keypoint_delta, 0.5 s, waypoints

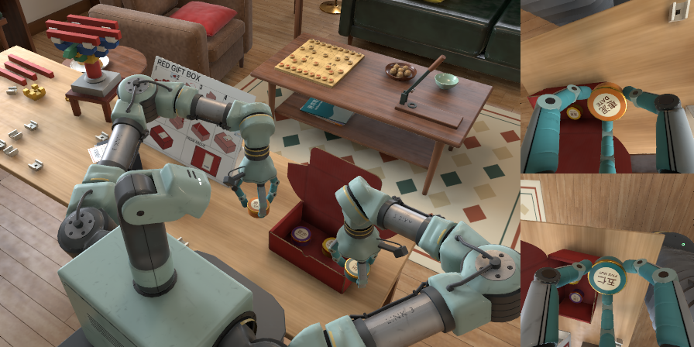R 221 894 680, 13 99 9, -84 16 -51, 52, tips 0 -33 146, 29 17 146, -30 18 146. L -5 894 877, 2 99 -15, -95 7 30, 52, tips 0 34 146, 30 -17 146, -30 -17 146. Base. Camera 1806, 0 67 74, 100 0 0

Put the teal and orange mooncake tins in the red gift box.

R488515548502501439510497518t500513496i484492495m516489494 L500500500513499496485501505t500487496i486509495m516509495 B500500500
